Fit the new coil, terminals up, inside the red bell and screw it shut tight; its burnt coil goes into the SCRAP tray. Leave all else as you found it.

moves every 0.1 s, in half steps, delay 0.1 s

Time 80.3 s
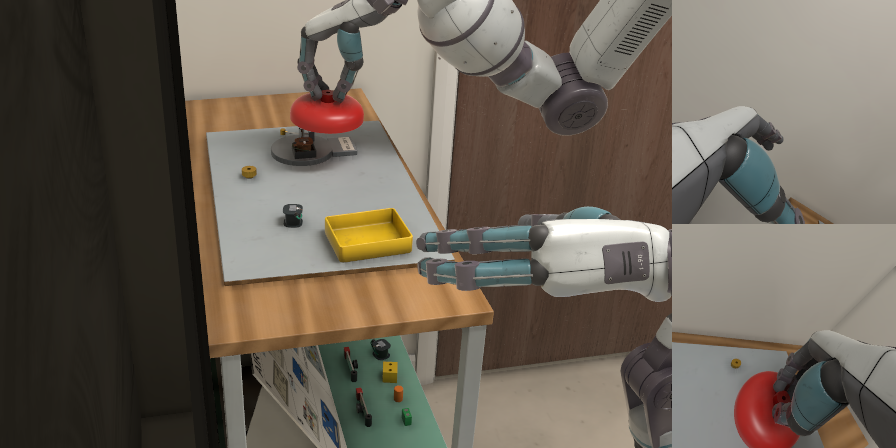C530 R500633586495600502413494548014t521540653i534575655m509574654e606648619 L536610430437533570577516562119t521513652i530370654m506370654e689650434

R559534439500534498500t501509498i499495499m500495498e525524442
R544558455500530498500e543530435
R524572476500524498500t500508498m500496498e548528448
R509568489500516498500t500507498i499496498
R502556498500510498500t500505499m500497499
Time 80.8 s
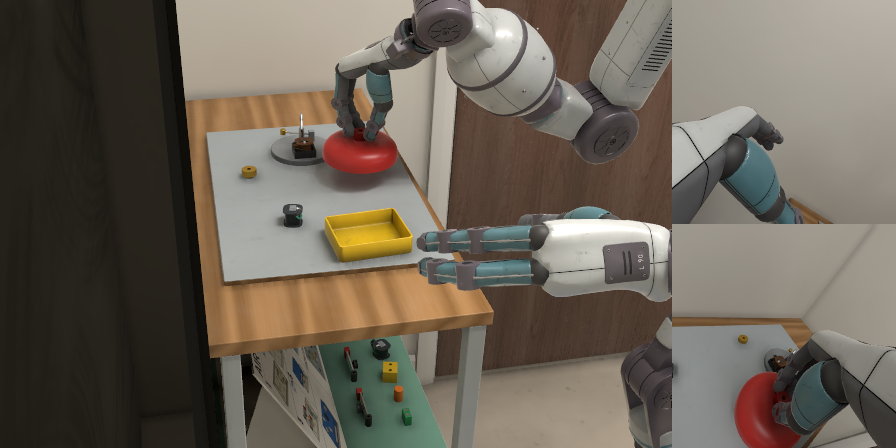C530 R511648574496600504429494571013t522541653i534574655m509574654e617656602 L536610429437533570577516562119t521513652i530370654m506370654e689650434

R500536502i499497499m500498499
R500522500500502500500t500506498m500497499
R500518500t500507498
hold
R500502500t500506499
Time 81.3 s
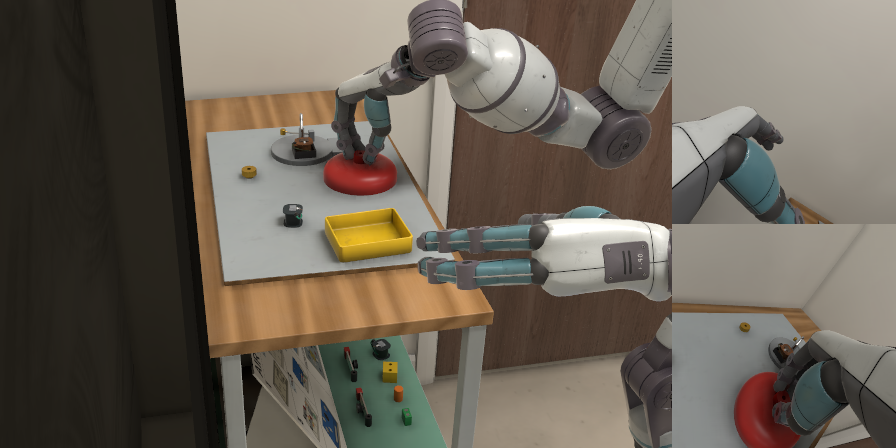C530 R511654575496600504431495572013t521541653i534575655m509575655e620656601 L536609430437533570577516562119t521513652i530370654m506370654e689650434

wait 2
Rt500503499i500498499m500498499
Rt500500499i500499500m500499500
R500502498502498500500t500499500i500501500m500501500
R500500500t500499500
R500490500t500498501i500501500m500501500
R500476502t500498500i500501500m500502500
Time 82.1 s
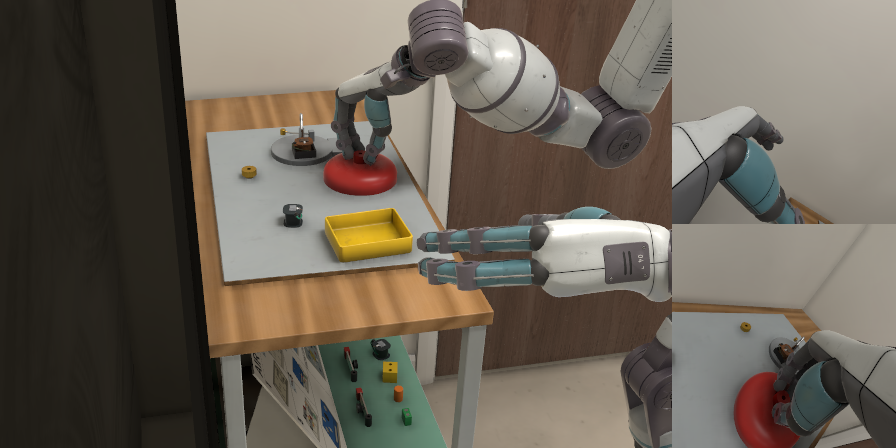C530 R511654575497600504431495572017t522539653i534577655m509576655e620656602 L536610430437533570577516562119t521513652i530370654m506370654e689650434

R496460506498498502500t500495500i499505500m500506500
R493454509494494502500t500491500i500509500m500509500
R487454517490492503500t500489501i500511500m500511500e481492515
R484462523488490503500t500488501i500511500m500511500
R486474521490492503500t500488500i500511500m500511500
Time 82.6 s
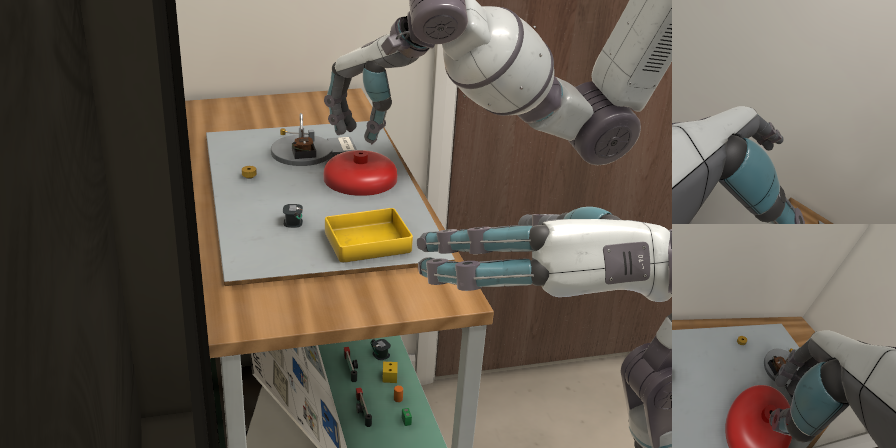C530 R509644577495600499427497569037t521529653i534587655m509587655e616655603 L536609430437533570577516562119t521513652i530370654m506370654e689650434

R491484513494494502500t500490500i500510500m500510500
R496492506
Rt500497500
hold
hold
hold
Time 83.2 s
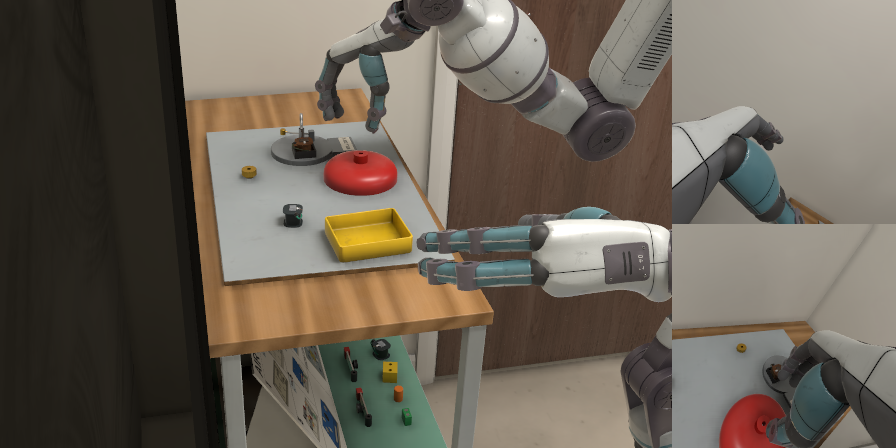C530 R507641579494600495425499566060t521518653i534598655m509599655e614654605 L536609430437533570577516562119t521513652i530370654m506370654e689650434

hold
hold
R498502498
hold
R500500500
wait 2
Rt500499500i500501500m500499499
Rt500492501i497509501m499487494
Rt500481501i494519501m498468476
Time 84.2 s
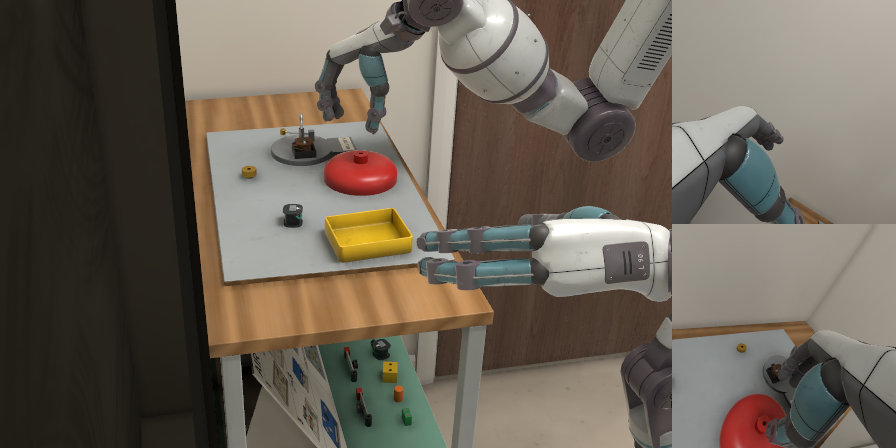C530 R507641579494600495425499566062t521516654i533601655m509595653e614654605 L536609430437533570577516562119t521513652i530370654m506370654e689650434

Rt500475499i491526498m499461454
Rt500477497m501472449
Ri494512497
Rm501498487
Rm500499495
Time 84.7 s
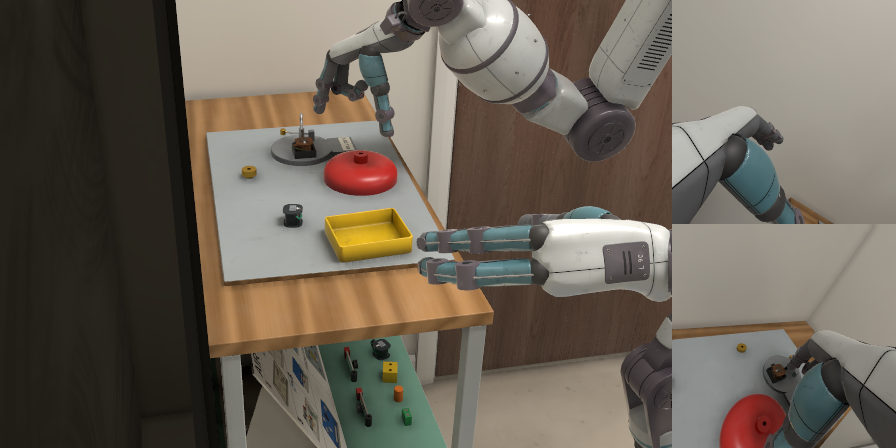C530 R507641579494600495425499566084t521487652i523629653m508555596e614654605 L536609430437533570577516562119t521513652i530370654m506370654e689650434

Rm500500497
hold
hold
hold
R495500508494496502500t500507502i499499501
R491500515488490503500t500511502i499495502
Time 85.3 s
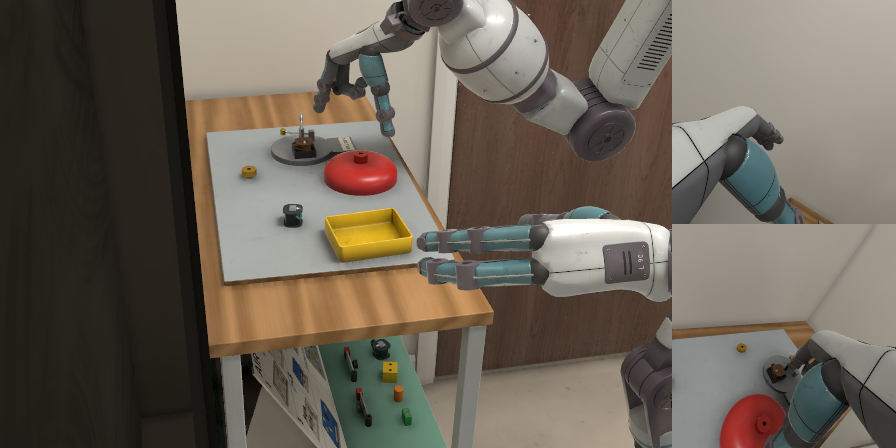C530 R507641580494600493424500565084t521487652i522629653m508555593e615654605 L536610430437533570577516562119t521513652i530370654m506370654e689650434

R484498527484484505500t500513502i499493502
R479498536479478506500t500512500i500491501
R475498540473476508500t500510500i500490501
R473498542471474510500t500509500i500490500
R472496544471474510500t500509500i500490500
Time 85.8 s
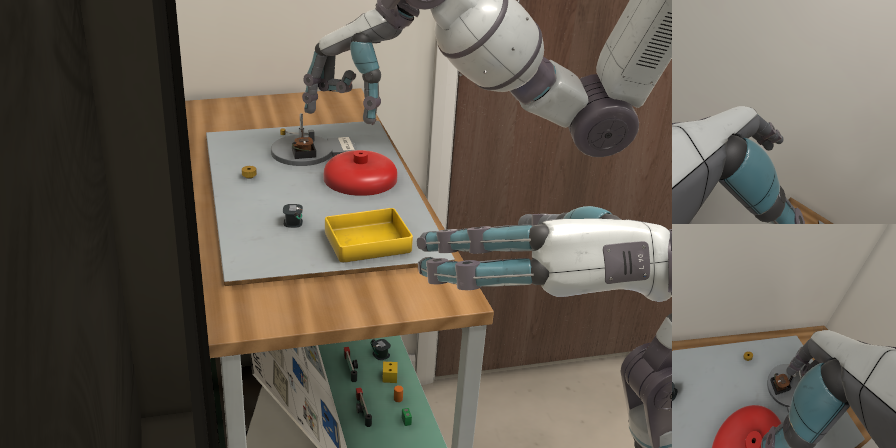C530 R502640587492596474414507550060t521505654i521616655m508555593e618654609 L536609430437533570577516562119t521513652i530370654m506370654e689650434

R472496544473474510500t500510500i500489500
R472498544471476508500t500503500i500490500
R472500544471476508500t500502500i500496500
R470500544471474510500t500502500i500496500
R471504542471474510500
